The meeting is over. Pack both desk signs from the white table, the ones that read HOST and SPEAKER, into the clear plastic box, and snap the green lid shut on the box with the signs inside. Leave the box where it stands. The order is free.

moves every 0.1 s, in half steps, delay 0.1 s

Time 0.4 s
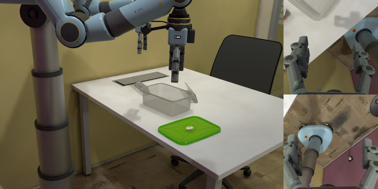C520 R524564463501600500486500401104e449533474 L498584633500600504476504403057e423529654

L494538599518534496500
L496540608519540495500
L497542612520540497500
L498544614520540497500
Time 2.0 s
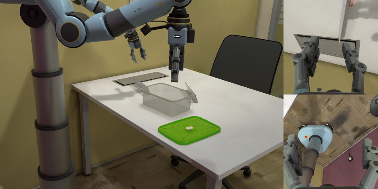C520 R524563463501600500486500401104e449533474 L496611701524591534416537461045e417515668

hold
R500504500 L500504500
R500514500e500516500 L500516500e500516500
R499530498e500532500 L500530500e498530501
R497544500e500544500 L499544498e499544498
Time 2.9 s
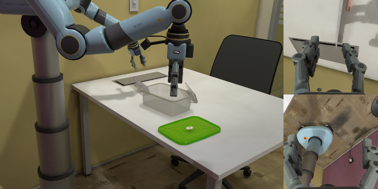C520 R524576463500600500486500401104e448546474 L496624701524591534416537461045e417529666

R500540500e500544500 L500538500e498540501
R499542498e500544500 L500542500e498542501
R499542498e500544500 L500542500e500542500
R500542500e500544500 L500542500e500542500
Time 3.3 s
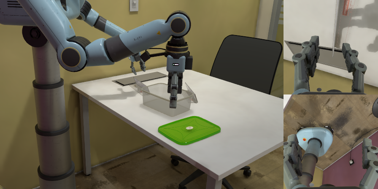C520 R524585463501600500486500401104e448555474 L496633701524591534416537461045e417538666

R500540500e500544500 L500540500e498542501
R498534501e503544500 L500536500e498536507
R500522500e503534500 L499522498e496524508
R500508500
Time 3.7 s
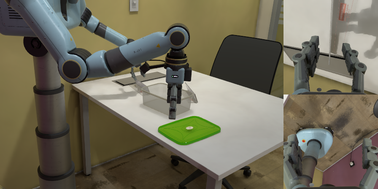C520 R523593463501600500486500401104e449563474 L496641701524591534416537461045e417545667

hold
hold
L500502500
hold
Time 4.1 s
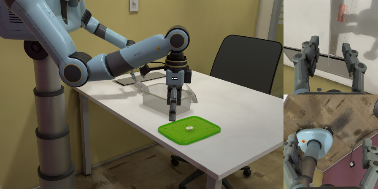C520 R524593463501600500486500401104e449563474 L496641701524591534416537461045e417545667

L501506504500500500485
L507520515
L513536523502502499500
L517550528
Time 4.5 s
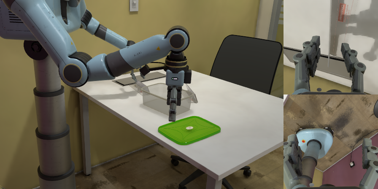C520 R523593463501600500486500401104e449563474 L497644703524591534416537461031e420549664

L515552526
L513546520
L510532513
L505516506
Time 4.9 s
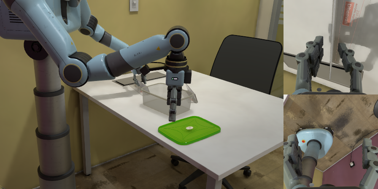C520 R524593463501600500486500401104e449563474 L500654707525591534415537462030e430555657

hold
hold
L499500498500500500470
hold
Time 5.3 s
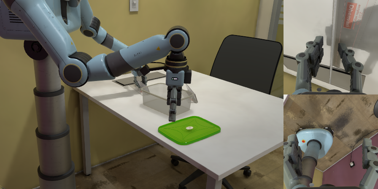C520 R524593463501600500486500401104e449563474 L500655708525591534415538462030e431556657

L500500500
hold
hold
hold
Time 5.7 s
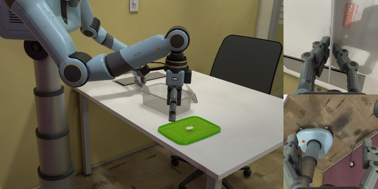C520 R524593463501600500486500401104e449563474 L500655708525591534415537462004e431556656

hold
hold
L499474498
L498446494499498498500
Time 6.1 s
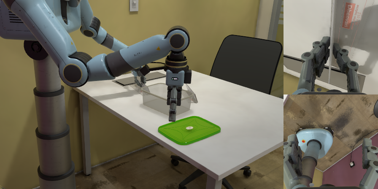C520 R524593463501600500486500401104e449563474 L500655708525591534415537462004e430555657

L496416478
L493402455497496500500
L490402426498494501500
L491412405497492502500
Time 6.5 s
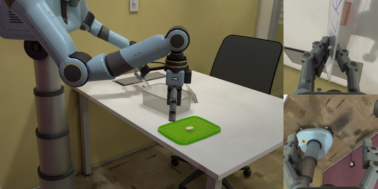C520 R524593463501600500486500401104e449563474 L499635700525590535417538459005e418542670

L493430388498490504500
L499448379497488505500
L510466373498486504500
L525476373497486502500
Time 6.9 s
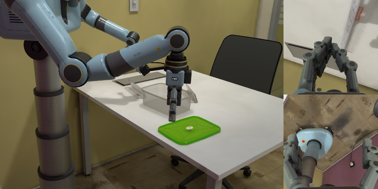C520 R524593463501600500486500401104e449563474 L499624679521591536419537453000e416542670

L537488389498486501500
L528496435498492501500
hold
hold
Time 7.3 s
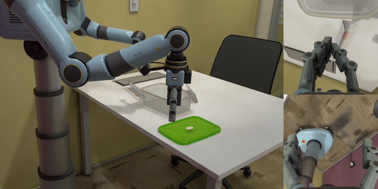C520 R524594462501600500486500401104e449563474 L505622661517592536423535447000e419556658

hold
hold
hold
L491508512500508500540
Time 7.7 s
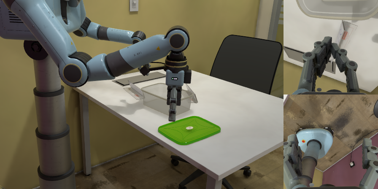C520 R524593463501600500486500401104e449563474 L505622661517592536423535447000e419556658

L481520528497516500540
L469532545494522499540
L461542554490526497534
L455548563488526497500
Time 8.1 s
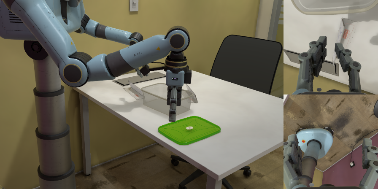C520 R524593463501600500486500401104e449563474 L500627668521592532417534456031e414547666

L454550567485520494500
L454546564485512491500
L459542558489504489500
L469530545491500489500
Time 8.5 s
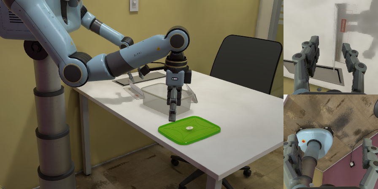C520 R524593463501600500486500401104e449563473 L491637681529594520414534463045e409537673

L478520533493498491500
L488510517
L495504507
hold
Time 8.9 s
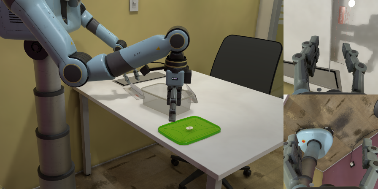C520 R524593463501600500486500401104e449563474 L487641687534593516416537461045e408535673

hold
L507516505500500500485
L514534512
L518548514
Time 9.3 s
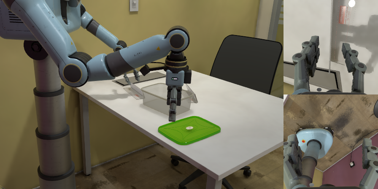C520 R524593463501600500486500401104e449563474 L489646688534593516416537461030e409540670

L520550512
L517546509502500499500
L515538506
L508522504
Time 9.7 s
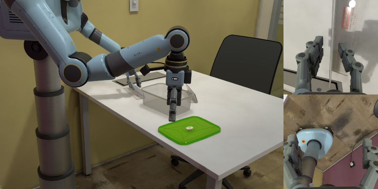C520 R524593463501600500486500401104e449563474 L492654690534593516416537461030e414551663

hold
hold
L499498498500500500470
hold
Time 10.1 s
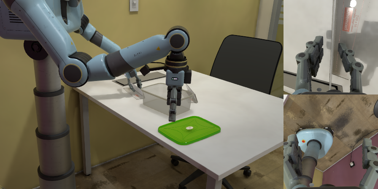C520 R524593463501600500486500401104e449563474 L492655690534593516416537461029e414552662

L500500500
hold
hold
hold
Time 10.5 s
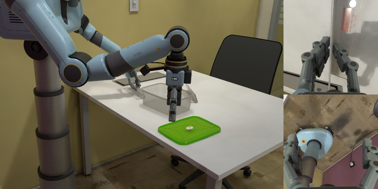C520 R524593463501600500486500401104e449563474 L492655690534593516416537461004e414552662

hold
hold
L498478501
L499452498
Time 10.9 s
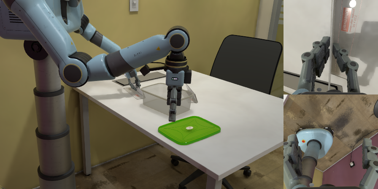C520 R524594463501600500486500401104e449563474 L492653690534593516416537461004e414551663

L502422493500498500500
L508404484
L514392476498496501500
L520392467
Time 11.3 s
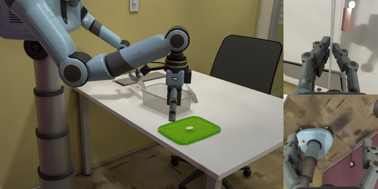C520 R524593463501600500486500401104e449563474 L494633687534593517417538459004e412534675

L527396456498494501500
L534404446497494502500
L542420434497492502500
L549438426497490502500
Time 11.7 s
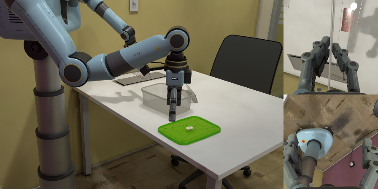C520 R524593463501600500486500401104e449563474 L501616677532593518418537455004e423512683

L555460424498488501500
L558482421498488501500
L564506414499486498500
L568522406499486498500
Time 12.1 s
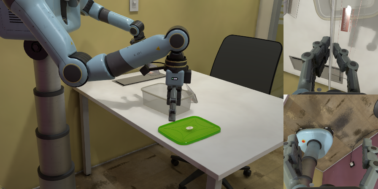C520 R523593463501600500486500401104e449563474 L512612662529594519422535448004e421540671

L569536403500486500500
L568542406498486501500
L563544412498486501500
L555540421500488500500
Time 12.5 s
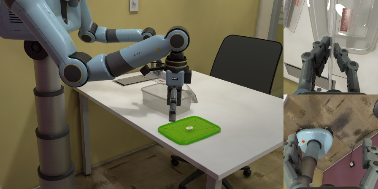C520 R524593463501600500486500401104e449563474 L528621641525594521428533439004e433566642

L540532438500492500500
L529522457
L515512478499498498500
hold
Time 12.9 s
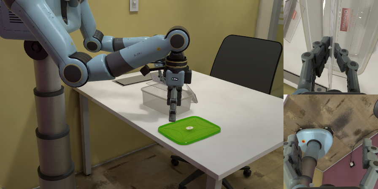C520 R524594463501600500486500401104e449563474 L533626633525594522430533437004e440570629

hold
L499498498
hold
hold
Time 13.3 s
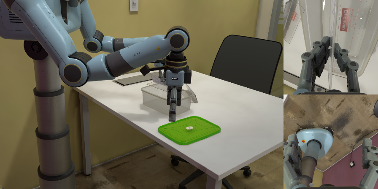C520 R524593463501600500486500401104e449563474 L533626633525594522430533437004e440570629

L495518494
L491538489
L491562489501500502500
L495572494
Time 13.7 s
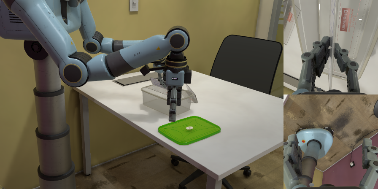C520 R524593463501600500486500401104e449563474 L532633631524595522430533437004e439572625

L498578497500500500500
L499576498
L498562501
L498546501
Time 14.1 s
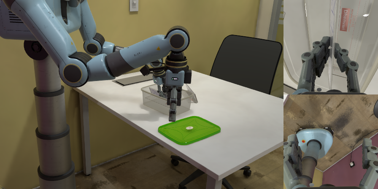C520 R524593463501600500486500401104e449563474 L531648631524595522430532437004e441572621

L500534500
L499528498500500500512
L498516501
hold
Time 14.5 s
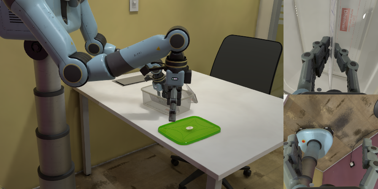C520 R524594463501600500486500401104e449563474 L531654630524595522429532437011e443572619

hold
L499498498
hold
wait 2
L493476495
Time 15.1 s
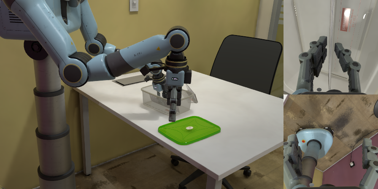C520 R524593463501600500486500401104e449563474 L531654630524595522429532437016e443572619

L488450491
L487420490
L495400497500502500529
L515394516502512496500
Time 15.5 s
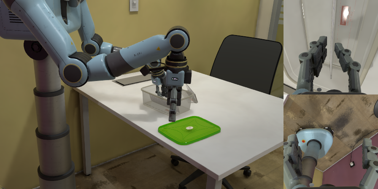C520 R524593463501600500486500401104e449563474 L530637629525594522429533438020e437573623

L537402540505526491500
L561420564506538485500
L577436579508546481500
L585444588509546483500
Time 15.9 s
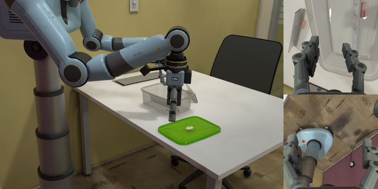C520 R524593463501600500486500401104e449563474 L541623641538591518420542457045e440567636

L584444591508542484500
L584440591506534485500
L582442591506528485500
L579444588506522488500
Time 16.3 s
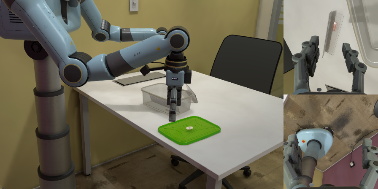C520 R524593463501600500486500401104e449563474 L560611661552585510417553482045e450557647

L571450581504516492500
L555460564502510493500
L537472544502506496500
L519484524
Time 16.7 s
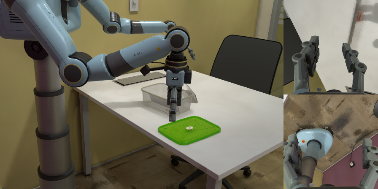C520 R524594463501600500486500401104e449563474 L570604672555583507418555489045e462548649

hold
hold
hold
R500502500 L500502500
